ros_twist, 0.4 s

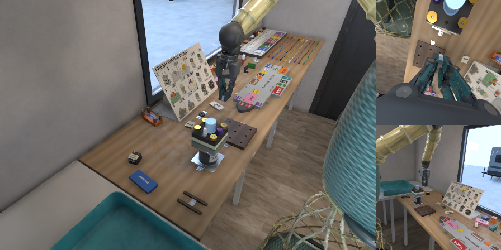R 595 -39 255, 0 -1 -100, 99 15 0, 11. Base. Camera 193 676 744, 50 -60 -63, -77 -64 0

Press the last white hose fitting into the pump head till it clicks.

twist: {linear: {x: -0.039, y: 0.174, z: 0.006}, angular: {x: -0.02, y: -0.01, z: 0.07}}
gripper: {position: 0.000}
cmd_vel: {linear: {x: 0.000, y: 0.000}, angular: {z: 0.000}}
